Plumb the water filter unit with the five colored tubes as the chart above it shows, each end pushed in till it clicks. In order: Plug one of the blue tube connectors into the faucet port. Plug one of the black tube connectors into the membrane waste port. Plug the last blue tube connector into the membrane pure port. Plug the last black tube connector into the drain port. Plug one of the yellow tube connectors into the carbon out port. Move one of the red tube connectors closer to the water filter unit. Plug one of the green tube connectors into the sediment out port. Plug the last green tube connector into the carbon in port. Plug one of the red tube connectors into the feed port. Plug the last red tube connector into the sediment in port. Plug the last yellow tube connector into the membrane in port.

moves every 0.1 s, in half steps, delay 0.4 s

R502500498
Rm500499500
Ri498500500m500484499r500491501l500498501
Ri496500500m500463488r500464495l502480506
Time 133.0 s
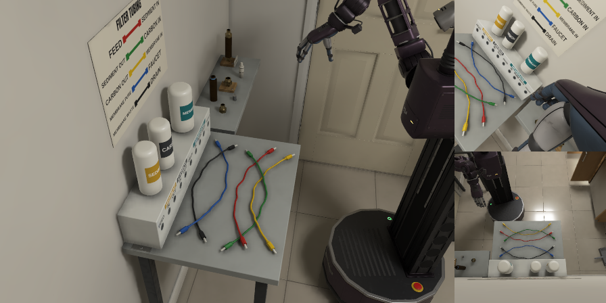C542 R574665541500600500400500498081t513490603i518589604m503590605r489590602l476588586e635624599

Ri496500500m501453468r502447473l505455497
Ri497500500m502465463r502457456l506449473
Rm501485473l503468461
Rm501496489l502490471
Rm500499495l500500486
Rt500501500i500499500m500500496r500501496
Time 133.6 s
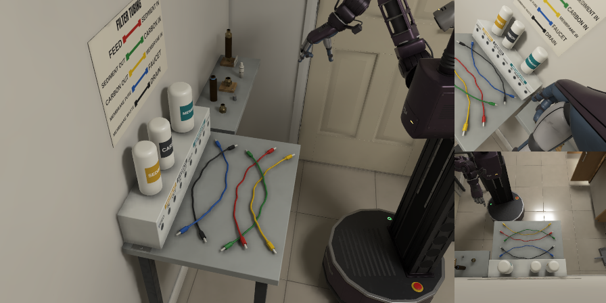C542 R574665541500600500400500498064t513490603i514589604m504544584r490542587l479553589e635624599

R500498498t500512501i500489501m500500497r500501496
Rt500515501i500485501
R502498498t500514501i500485501
Rt500512500i500487500
Rt500513500i500488500
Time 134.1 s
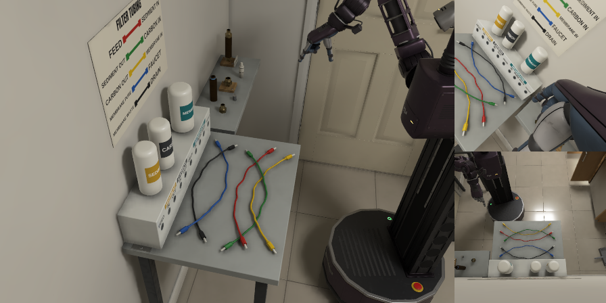C542 R574665541500600500400500498059t513491603i513587604m505537563r491533557l482532551e635624599

Rt500512500i500489500
Rt500506499i500494499l501501499
Rt501522494i502478494m500500498r500500498l501501498
Rt500502500i500499500m500501500r501500500l501500500
R502498496t501514497i502486497m500500499r500500499l500500499
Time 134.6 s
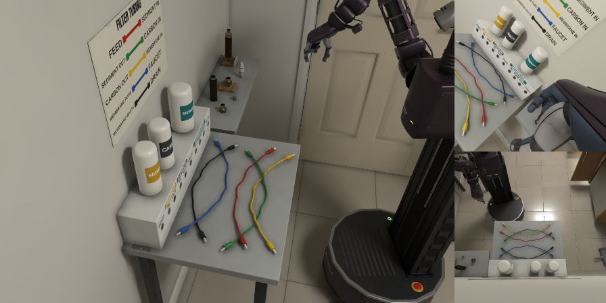C542 R574665541500600500400500498023t513514605i513563605m505536562r491534555l482532551e635624599

Rt500492502i499510502m500500501r500500501l500500501
hold
R502500496t499491502i498510502
hold
hold
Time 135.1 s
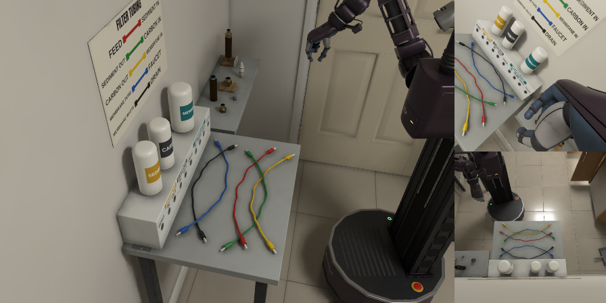C542 R574664541500600500400500498003t513528603i514550603m505537561r492534555l482533549e635623598

hold
R500494498
R500484498e500486500
R502474498e500472500
R502464498e500460502
R502458498e500456502
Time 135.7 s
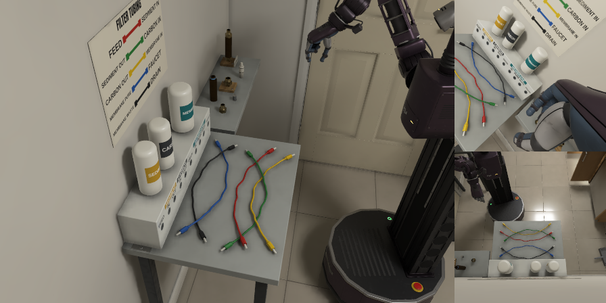C542 R574664541500600500400500498017t513519605i512560605m505537562r492534555l482533550e635623598

R502448498e500454500
R502444498e502454500
R502446498e502454498
R502452496e500456500
R500454496e498456500
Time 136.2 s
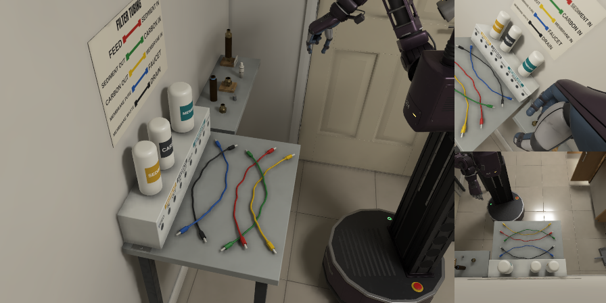C542 R574656541500600500400500498017t513519605i512560605m505537562r492534555l482533550e635616598

R500454498e500456500
R500458498e500458500
R502460498e500460502
R502460496e500458502
R502458498e500456500
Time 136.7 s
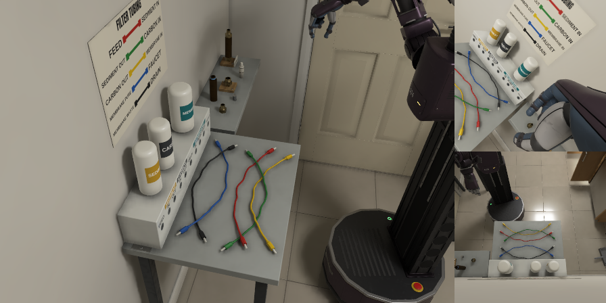C542 R574643541500600500400500498017t513519605i512560605m505537562r492534555l482533550e635605598

R502454498e500456500
R502456498e500456502
R502456498e500456500
R500456498e500456500
R500454496e500456500
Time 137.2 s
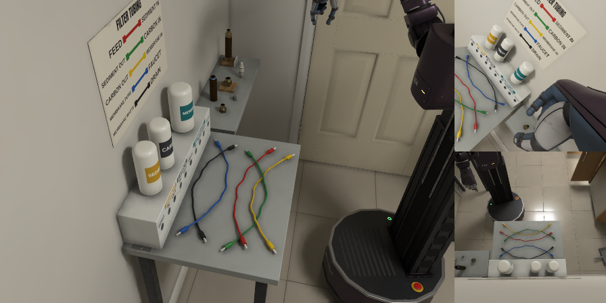C542 R574632541500600500400500498017t513519605i512560605m505537562r492534555l482533550e635593598

R502456496e500456500
R502458496e500456502
R502458498e500458502
R502458498e500458502
R502458498e500458502
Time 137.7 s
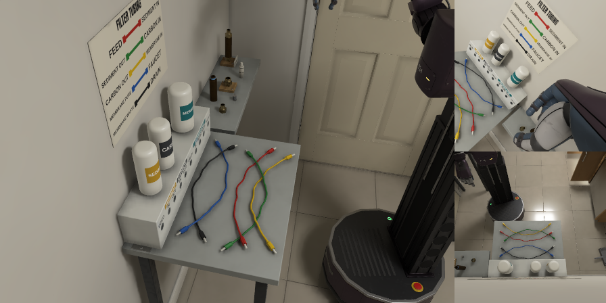C542 R574621541500600500400500498017t513519605i512560605m505537562r492534555l482533550e635582598

R502456498e500458500
R500458498e500458500
R502466496e498460502
R502476496e498466502
R502486498e498480502
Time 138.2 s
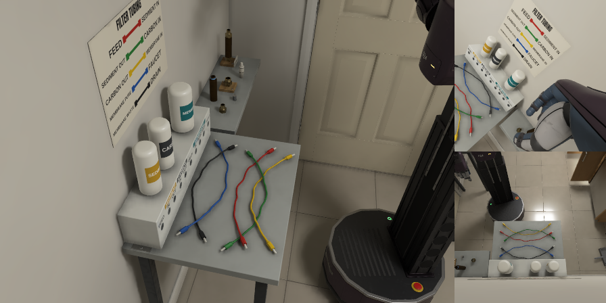C542 R574610541500600500400500498017t513519605i512560605m505537562r492534555l482533550e635571598

hold
hold
hold
hold
hold
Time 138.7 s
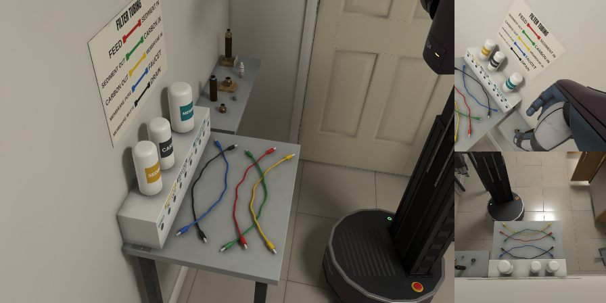C542 R574603541500600500400500498017t513519605i512560605m505537562r492534555l482533550e635562598

B504501506
B511503516
B520506527
B527508537
B534510548
B540512557
B545514564
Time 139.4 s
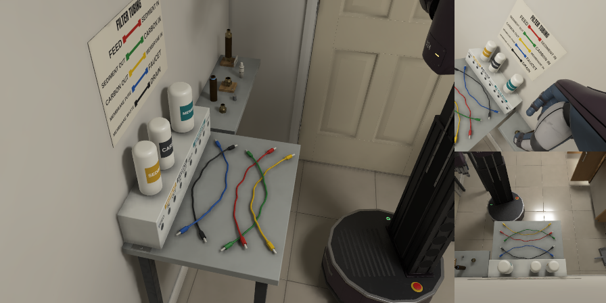C542 R573603538500600499400500496017t513519605i512560605m505537562r492534555l482533550e631562597

B549516570
B552518574
B555519578
B555519579
B555519579
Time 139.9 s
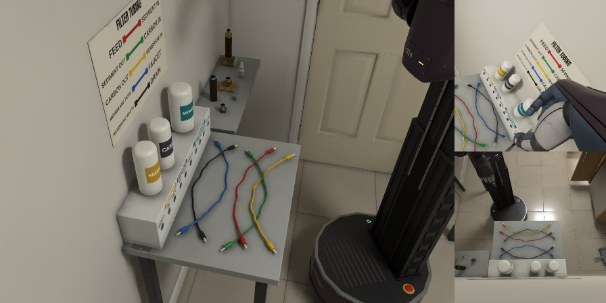C542 R553603509500600500403500478017t513519605i512560605m505537562r492534555l482533550e600562578

B554518577
B551517573
B548516568
B543514561
B537511553
